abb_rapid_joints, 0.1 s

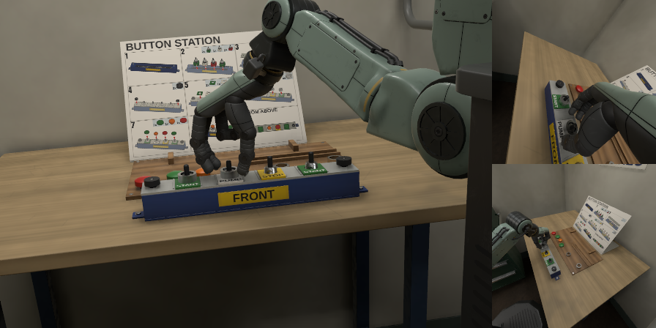R joints -18 -3 118 17 -80 -27, 487 209 70, 1 0 -100, 69 73 1, 44, tips 20 25 149, 31 87 150, 8 88 150, -13 49 80. Torso joints 746. Base. Camera -371 326 331, 94 -16 -29, -19 -98 -7
MoveAbsJ [-18.0,-3.4,117.8,16.9,-80.3,-26.7], vmax, fine, tool0;
g_MoveTo 43.8;
Set_thumb [20.0,24.6,148.6];
Set_index [31.1,87.1,150.0];
Set_middle [7.9,87.8,149.8];
Set_ring [-13.4,48.8,79.9];
Set_torso [746.4];
Set_base [0.0,0.0,0.0];

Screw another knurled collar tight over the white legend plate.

MoveAbsJ [-16.2,-2.0,116.5,21.1,-82.8,-33.7], vmax, fine, tool0;
g_MoveTo 43.7;
Set_thumb [20.5,25.0,148.3];
Set_index [31.1,87.2,150.0];
Set_middle [8.7,87.2,149.8];
Set_ring [-13.4,48.8,79.2];
Set_base [0.1,0.0,0.0];
